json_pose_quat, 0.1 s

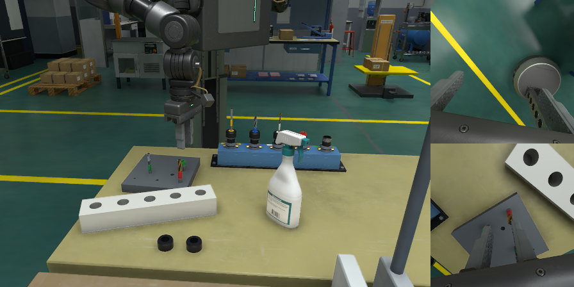R 467 -483 146, 0 1 -100, 43 -90 0, 28. L 375 509 442, 0 0 -100, 0 -100 0, 110. Base. Camera 1182 -933 503, -73 56 -39, 61 79 0
{"right": {"position": [0.467, -0.483, 0.146], "rotation": [0.003, -0.976, -0.219, -0.002], "gripper": 0.028}, "left": {"position": [0.375, 0.509, 0.442], "rotation": [0.000, 1.000, 0.000, 0.000], "gripper": 0.110}, "base": [0.000, 0.000, 0.000]}

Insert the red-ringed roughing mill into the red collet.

{"right": {"position": [0.463, -0.499, 0.133], "rotation": [0.001, -0.976, -0.219, -0.001]}, "left": {"position": [0.375, 0.510, 0.441]}}
